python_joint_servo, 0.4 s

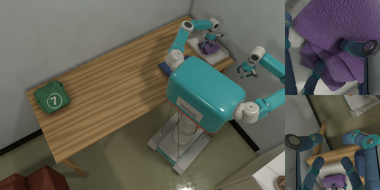R joints 90 43 -57 119 103 -102 -6, 341 -101 1054, 0 0 -100, -19 98 0, 42, tips 0 -28 124, 28 0 123, 0 28 123, -28 0 123. L joints 75 43 -82 53 -79 73 -84, 589 297 828, -3 -11 -99, -26 -96 12, 35, tips 0 24 123, 75 0 122, 0 -24 123, -75 0 123. Torso joints 428. Base. Camera -748 -201 2351, 34 33 -88, 69 -72 0
right.servo_j([1.563, 0.755, -0.992, 2.070, 1.795, -1.777, -0.097])
right.gripper.move(0.042)
right.move_thumb(0.000, -0.028, 0.124)
right.move_index(0.028, 0.000, 0.123)
right.move_middle(0.000, 0.028, 0.123)
right.move_ring(-0.028, 0.000, 0.123)
left.servo_j([1.314, 0.756, -1.434, 0.919, -1.380, 1.282, -1.458])
left.gripper.move(0.035)
left.move_thumb(0.000, 0.024, 0.123)
left.move_index(0.075, 0.000, 0.122)
left.move_middle(0.000, -0.024, 0.123)
left.move_ring(-0.075, 0.000, 0.123)
torso.move(0.428)
base.move(0.000, 0.000, 0.000)

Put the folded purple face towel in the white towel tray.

right.move_index(0.028, 0.000, 0.124)
left.servo_j([1.330, 0.773, -1.431, 0.940, -1.376, 1.299, -1.448])
left.gripper.move(0.036)
left.move_thumb(0.000, 0.025, 0.123)
left.move_middle(0.000, -0.025, 0.123)
